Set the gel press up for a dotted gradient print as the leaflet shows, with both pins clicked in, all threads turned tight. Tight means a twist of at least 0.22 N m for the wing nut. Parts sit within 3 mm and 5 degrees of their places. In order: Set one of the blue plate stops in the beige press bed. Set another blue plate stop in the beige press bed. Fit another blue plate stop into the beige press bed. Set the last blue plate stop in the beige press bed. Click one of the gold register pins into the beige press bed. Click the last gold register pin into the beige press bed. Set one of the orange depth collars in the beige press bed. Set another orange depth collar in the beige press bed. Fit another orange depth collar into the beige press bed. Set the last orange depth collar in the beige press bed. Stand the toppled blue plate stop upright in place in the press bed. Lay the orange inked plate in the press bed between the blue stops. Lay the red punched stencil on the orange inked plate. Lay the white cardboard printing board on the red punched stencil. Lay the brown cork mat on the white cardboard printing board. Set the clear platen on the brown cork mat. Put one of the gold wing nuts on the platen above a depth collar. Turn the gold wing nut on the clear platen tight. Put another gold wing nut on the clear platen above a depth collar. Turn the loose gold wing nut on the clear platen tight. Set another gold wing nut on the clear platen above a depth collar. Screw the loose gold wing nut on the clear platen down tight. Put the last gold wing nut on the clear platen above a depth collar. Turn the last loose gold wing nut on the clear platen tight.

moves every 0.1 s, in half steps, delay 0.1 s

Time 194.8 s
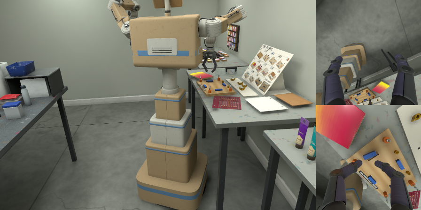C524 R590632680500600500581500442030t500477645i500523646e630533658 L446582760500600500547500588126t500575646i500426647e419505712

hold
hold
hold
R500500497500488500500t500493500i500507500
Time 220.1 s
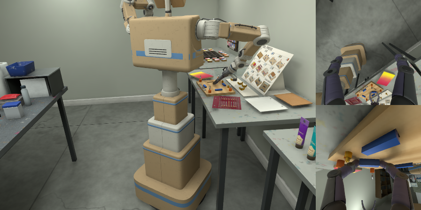C524 R600651664446571545435500424047t500470646i500534647e642561591 L477582759500600500566500575126t500575646i500426647e440505720

R499498499t500515496i500476494
Rt500516496i500476494
Ri500477494
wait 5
R499498501
hold
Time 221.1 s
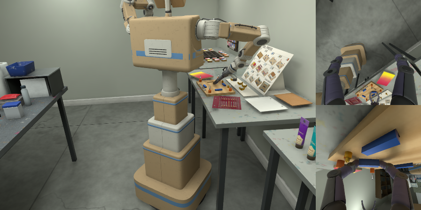C524 R600651665446571546435500424044t500471646i500532646e642561591 L477582759500600500566500575126t500575646i500426647e440505720

R499498499
hold
R499496499
R499492499496500496500
R499486499491500489500
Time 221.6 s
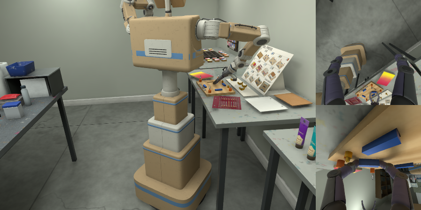C524 R600651665446571545435500424044t500471646i500532646e642561591 L477582759500600500566500575126t500575646i500426647e440505720

R499484499487500482500
R497486500484500479500
R496488502479500478500
R493490502476500473500
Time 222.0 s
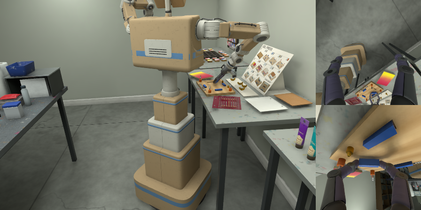C524 R600648665456581538435500424044t500471646i500532646e642556594 L477582759500600500566500575126t500575646i500426647e440505720

R494492500473500470500
R496494502473500467500
R496494502475500468500
R494494503475500468500e458468592
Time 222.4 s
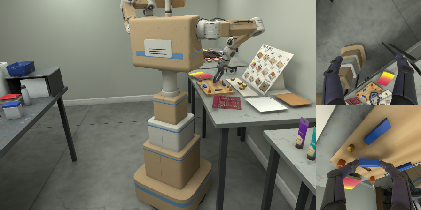C524 R600648665474594522435500424044t500471646i500532646e639550607 L477582759500600500566500575126t500575646i500426647e440505720

R494496503473500470500
R496498502473500470500
R493496502473500470500
R493498502475498468500
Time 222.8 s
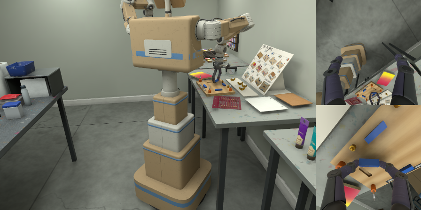C524 R600648665495600504435500424044t500471646i500532646e630544625 L477582759500600500566500575126t500575646i500426647e440505720

R494498500475500468500
R496500499473500470500
R496500502473500470500
R496502502475500471500
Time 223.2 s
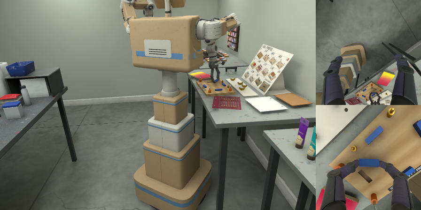C524 R599648666516598486435500424044t500471646i500532646e614544641 L477582759500600500566500575126t500575646i500426647e440505720

R496500502479500473500
R496500499482500478500
hold
R501498496497498494500
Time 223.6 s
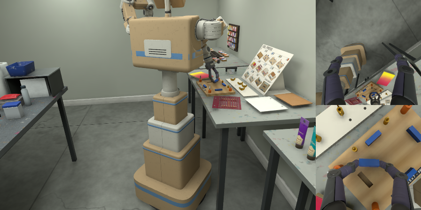C524 R599648666533590472435500424044t500471646i500532646e597548651 L477582759500600500566500575126t500575646i500426647e440505719

hold
hold
hold
hold
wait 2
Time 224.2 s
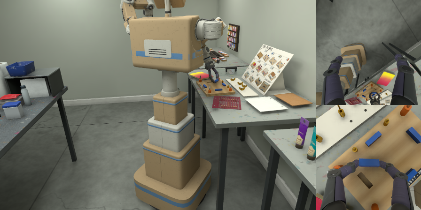C524 R599648666534590472436500423044t500471646i500532646e594549651 L477582759500600500566500575126t500575646i500426647e440505719

R500498494
hold
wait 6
R500502497
R500506497
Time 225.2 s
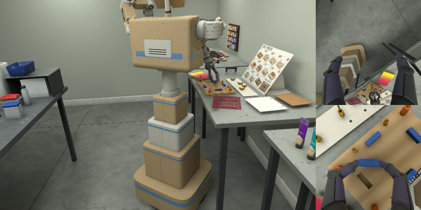C524 R599648666534590472436500423044t500471646i500532646e595549651 L477582759500600500566500575126t500575646i500426647e440505720

R501508496
R503504497
hold
R500498497
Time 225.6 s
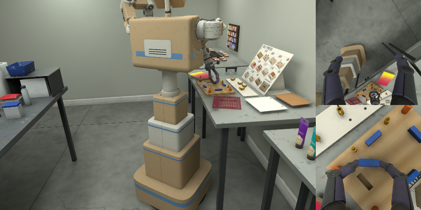C524 R599650666534590472436500423044t500471646i500532646e594550651 L477582759500600500566500575126t500575646i500426647e440505720

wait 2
Rt500508498i500488498
Rt500499500i500499500
Rt500498500i500502500
Rt500496500i500504500
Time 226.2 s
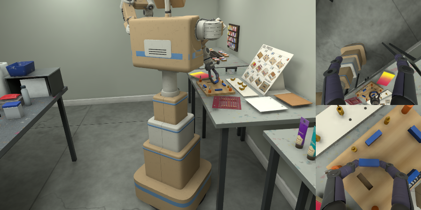C524 R599650666534590472436500423047t500469646i500533647e594551651 L477582759500600500566500575126t500575646i500426647e440505720

Rt500492500i500507500
hold
Rt500495500i500502500
hold
